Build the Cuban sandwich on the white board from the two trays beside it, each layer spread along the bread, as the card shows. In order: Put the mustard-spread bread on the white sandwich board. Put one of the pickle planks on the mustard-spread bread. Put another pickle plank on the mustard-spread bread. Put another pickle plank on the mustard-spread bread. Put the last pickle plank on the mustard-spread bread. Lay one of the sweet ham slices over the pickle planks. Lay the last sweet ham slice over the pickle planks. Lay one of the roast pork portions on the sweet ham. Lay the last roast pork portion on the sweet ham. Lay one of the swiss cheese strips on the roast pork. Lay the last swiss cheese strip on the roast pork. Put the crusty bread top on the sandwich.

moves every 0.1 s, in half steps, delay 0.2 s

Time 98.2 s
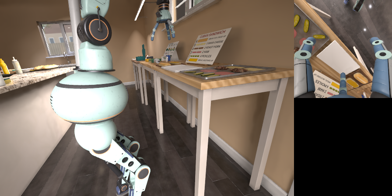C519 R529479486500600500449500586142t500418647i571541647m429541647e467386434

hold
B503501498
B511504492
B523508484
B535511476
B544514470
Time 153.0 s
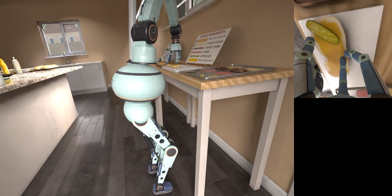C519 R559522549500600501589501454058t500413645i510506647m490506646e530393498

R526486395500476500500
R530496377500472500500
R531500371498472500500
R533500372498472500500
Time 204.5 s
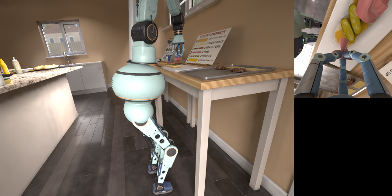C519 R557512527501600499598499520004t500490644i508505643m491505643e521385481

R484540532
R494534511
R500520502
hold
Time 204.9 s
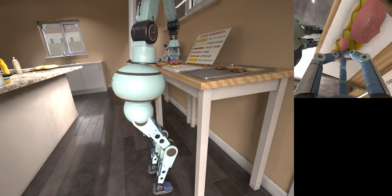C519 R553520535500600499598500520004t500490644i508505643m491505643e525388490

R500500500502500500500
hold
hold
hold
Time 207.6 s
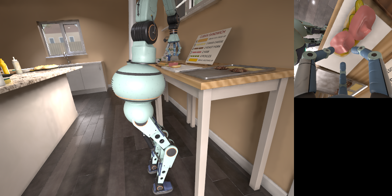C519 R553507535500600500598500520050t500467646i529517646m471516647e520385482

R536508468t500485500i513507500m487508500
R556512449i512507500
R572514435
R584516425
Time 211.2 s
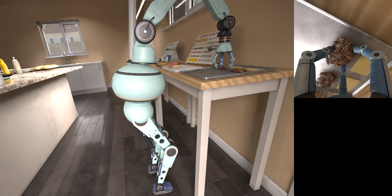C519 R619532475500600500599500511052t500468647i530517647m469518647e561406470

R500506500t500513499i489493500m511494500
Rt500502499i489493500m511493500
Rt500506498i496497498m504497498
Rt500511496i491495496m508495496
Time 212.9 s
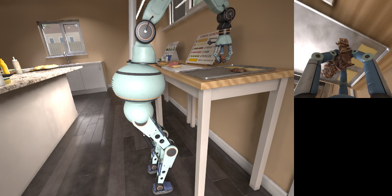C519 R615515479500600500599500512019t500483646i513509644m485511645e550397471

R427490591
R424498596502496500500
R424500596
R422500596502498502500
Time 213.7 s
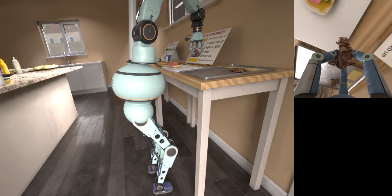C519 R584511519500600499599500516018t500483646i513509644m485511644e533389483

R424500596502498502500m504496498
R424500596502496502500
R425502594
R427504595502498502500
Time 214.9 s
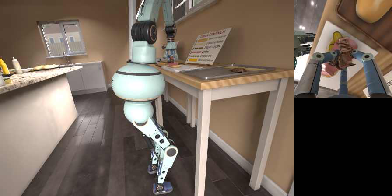C519 R552522560500600500598500520016t500484646i512509644m487510644e529396506

Ri497496498m504495498
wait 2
Rt500503498i500498499m500497499
Rt500492501i509504502m491503502
Rt500479501i520510503m481509502
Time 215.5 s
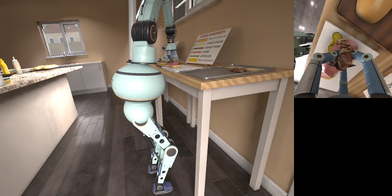C519 R552522560500600500598500520015t500484646i512508644m487510644e529396506

Rt500478500i521511502m480510502
Rt500483499i518510500m483508500
Rt500492500i509505500m491504500
Rt500498500i503501500m497501500
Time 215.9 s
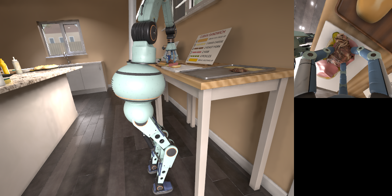C519 R552522560500600500598500520065t500459646i535520646m465520647e529396506

Rt500501500m501500500
hold
Ri499500500
hold
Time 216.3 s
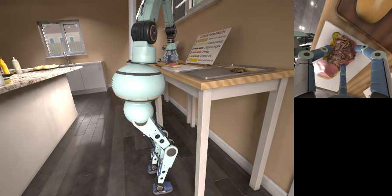C519 R552522560500600500598500520066t500459647i536520646m465521647e529396506

hold
R500486500t500493500i506504500m494503500
R502470498
R509456485
R520450465
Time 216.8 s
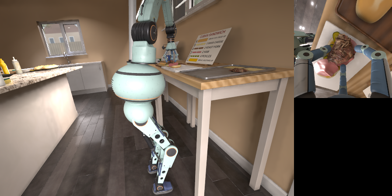C519 R552518560500600500598500520077t500453647i540523647m460523647e528395504

R542466432500502500500
R564490403
R573500387
R573500385
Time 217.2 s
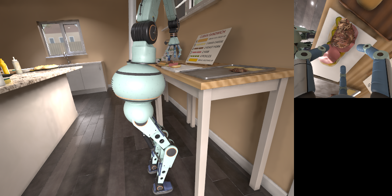C519 R562512543500600501598500519079t500452647i541524646m459524647e527390493

R573500385498502500500
R573500385
R571502386
R573502385498502498500
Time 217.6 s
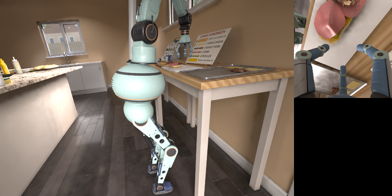C519 R578512518499600501598501518079t500452647i541524646m459524647e530388482

R575500383
R573500383
R573502383
R575502385
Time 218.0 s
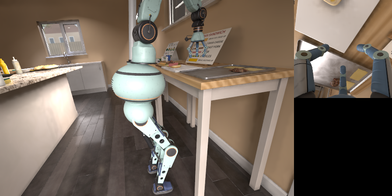C519 R593512493499600501598500518079t500452647i541524646m459524647e534388475

R573502385496502499500
R573502385
R575502383
R573504387498502498500
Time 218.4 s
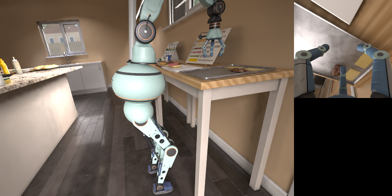C519 R607512471499600501599501517079t500452647i541524646m459524647e543392468

R567520394
R559534405
R545542429
R530538455
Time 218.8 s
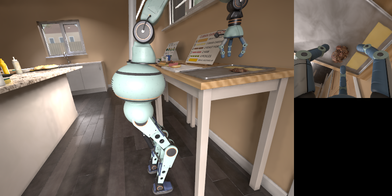C519 R622517446500600501599500516079t500452647i541524646m459524647e554400459

R516524478
hold
hold
hold
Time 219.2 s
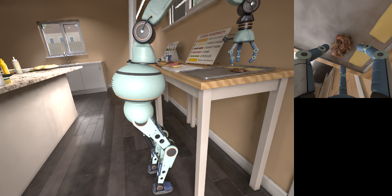C519 R625521442500600500599500516079t500452647i541524646m459524647e559404456

R500500500
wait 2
R500520498
R502538498
R503548496
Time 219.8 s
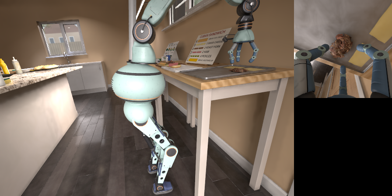C519 R625522442500600500599500516079t500452647i541524646m459524647e560405456

R500546498500498500500
R500536498
R500524500
R500512500
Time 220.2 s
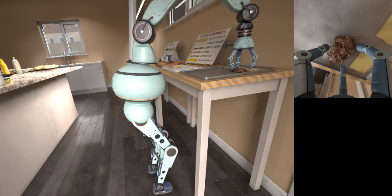C519 R626532441500600500599500517079t500452647i541524646m459524647e565409454

hold
Rm499501500
R500508500
Ri501500501m499501501
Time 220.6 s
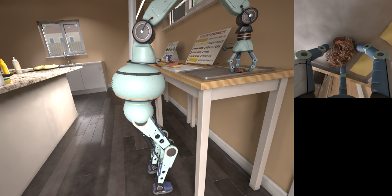C519 R626532441501600500599499517079t500452646i541524646m459524646e565410454

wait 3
Rm498501501
hold
Rt500509500i492495500m508495500
R500506500t500512500i490494500m510494500
Rt500512500i490494500
R500504500t500512500i490494500m510494500
Rt500512500i490494500m510494500
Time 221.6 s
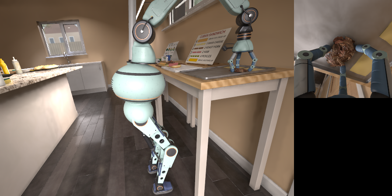C519 R626532441501600500599499517062t500462647i534520647m466520646e565410454

Rt500512500i490494500m510494500
Rt500513500i489493500m511494500
Ri489493499m511493499
Rt500500499i488493499m512492499
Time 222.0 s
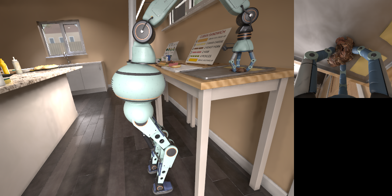C519 R626532441500600500599500517044t500472648i526516648m474516648e565410454

Rt500509497i493495497m507495497
Rt500513496i490494495m510493495
Rt500516496i490494495m510494495
Rt500513496
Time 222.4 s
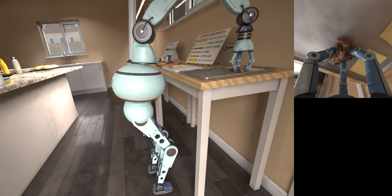C519 R626532441500600500599500517032t500474648i519512646m480512647e565410454

hold
Rt500508497m506494497
hold
hold
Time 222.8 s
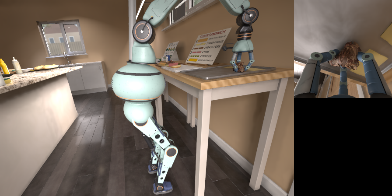C519 R626532441500600500599500517019t500481646i512508643m484512645e565410454

hold
hold
Rt500506498
Ri498498499
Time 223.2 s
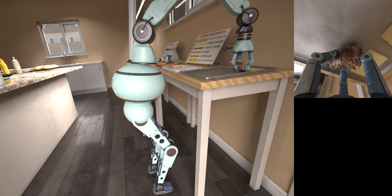C519 R626533441500600500599500517012t500486644i511507643m488508643e565410454

Rt500503499m502499500
hold
R500486500
R500466500t500503499
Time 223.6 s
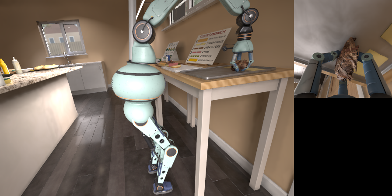C519 R626533441500600500599500517010t500487644i511507643m489507643e565410454

R495438505m501498499
R492418513
R476418534t500503499i498498499
R457432560
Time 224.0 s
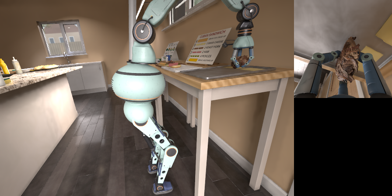C519 R625521442500600500599500517009t500487644i511507643m490507643e559404456

R442458579m501499500
R434484590
R431498594500498502500
R431500595t500503499i498497500
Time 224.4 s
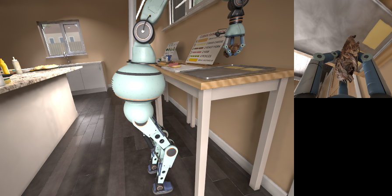C519 R613511458501600500599499517009t500487645i510507643m490507643e546394464

R428500597m502498499
R428500597t500504499
R431500594502498500500i497497498
R429500595i497497499
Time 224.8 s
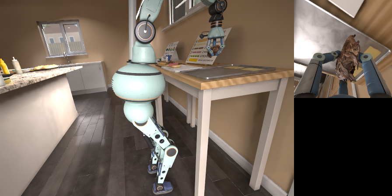C519 R598511479500600499598500518008t500487645i510507644m491506643e536389470

R431500595t500503499i499498499m500499500
R431500595t500502499i500499500m499500501
R431500595t500501500i502500501m498500502
R431500595504498503500i502500501m497501502
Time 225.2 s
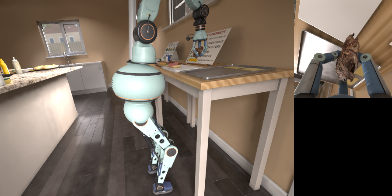C519 R584511497501600499598499518008t500487645i510507644m491507643e528386475

R430500597i502500501
R431500595t500501500m498500501
R431502594
R436508590
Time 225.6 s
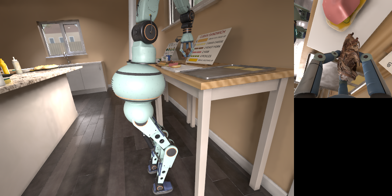C519 R567511521501600500598500519012t500488646i513508646m488508645e524386480

R449528568t500496501i502500501m499501501
R473548540
R489550518
R497540508m499500500
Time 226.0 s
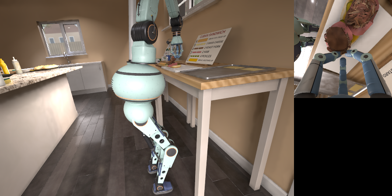C519 R557515534500600500598500519014t500486646i513508646m487508646e526388488

R498522502
hold
hold
hold
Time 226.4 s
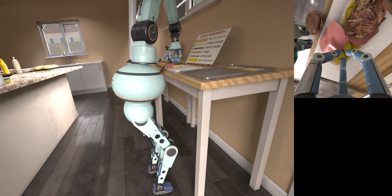C519 R556522536500600500598500519017t500484647i514508647m486508646e528390492

hold
hold
hold
hold
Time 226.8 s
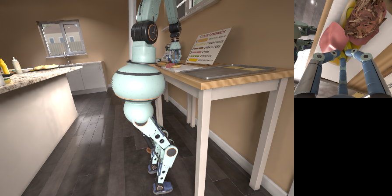C519 R556522536500600501598500519017t500484647i514508647m486508646e528390492

hold
hold
hold
hold
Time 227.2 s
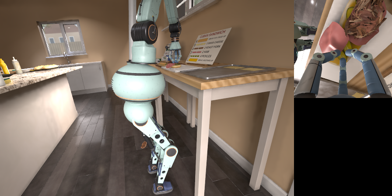C519 R556522536500600501598500519017t500484647i514508647m486508646e528390492

hold
hold
R498486500t500489500i509506500m491505500
R492472499t500488500i510506500m490506500
R472468497
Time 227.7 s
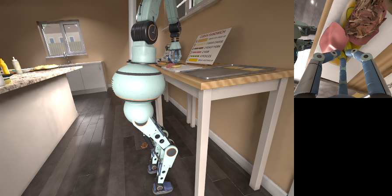C519 R556522536500600500598500519017t500483647i515508647m485508646e528390491

R452474498
R452480498
R462486497
R480494501
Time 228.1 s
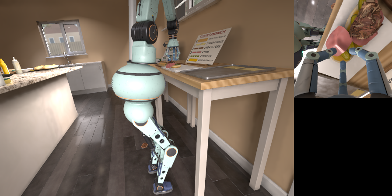C519 R547515535500600501598499519040t500472647i524514647m476514646e521386486

hold
hold
hold
hold
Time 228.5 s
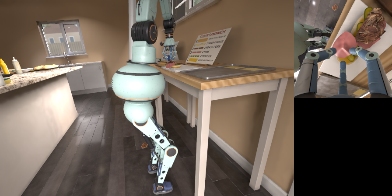C519 R545514536500600501598500519040t500472647i524514647m476514646e520386485

R507516505501498496500t500503499i497498499m503498499
R516532511501498494500t500508497i490494496m510495496
R514536513501500494500t500504499i496498499m504498499
R510534510501500494500t500507498i491495497m509495497
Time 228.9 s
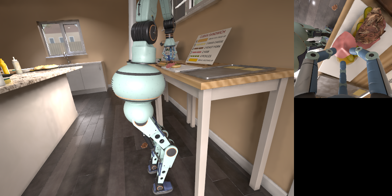C519 R547518537502600501598498520032t500476646i521512645m479512645e522387488

R506528503501500496500t500496502i505503502m496502502
R502522500
hold
Rm497502501
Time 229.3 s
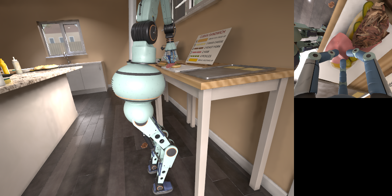C519 R548524538505600501598495520031t500476646i520511646m481511645e525390494

Rm497502501
R500502500i502501501m497502502
Rm497502502
Rm497501502
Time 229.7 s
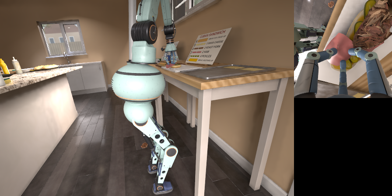C519 R548524538505600501598495520034t500474647i521512646m479512646e525390494

Rt500506500i497498501m504497501
Rt500512500i491495501m511494500
Rt500513500i490494501m512493500
Rt500505499i496498499m504498498
